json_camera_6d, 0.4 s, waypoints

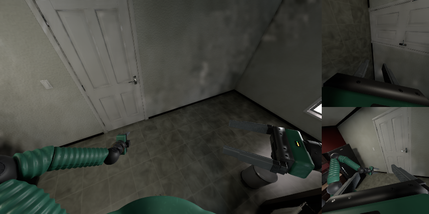R 215 88 341, -81 -14 56, 55 -50 67, 110. L -228 209 767, 0 -6 100, -1 -100 -6, 48. Base. Head 0 43. Camera 1907, 0 -73 -68
{"right": {"position": [0.215, 0.088, 0.341], "rotation": [-0.187, -0.856, -0.482, 0.551, -0.498, 0.670], "gripper": 0.110}, "left": {"position": [-0.228, 0.209, 0.767], "rotation": [-1.000, 0.007, -0.001, -0.007, -0.998, -0.058], "gripper": 0.048}, "base": [0.000, 0.000, 0.000], "head": [-0.002, 0.749]}

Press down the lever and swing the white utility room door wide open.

{"right": {"position": [0.215, 0.089, 0.339], "rotation": [-0.188, -0.855, -0.484, 0.551, -0.499, 0.669], "gripper": 0.110}, "left": {"position": [-0.228, 0.210, 0.765], "rotation": [-1.000, 0.008, -0.001, -0.008, -0.998, -0.059], "gripper": 0.048}, "base": [0.018, -0.004, 0.000], "head": [-0.001, 0.749]}
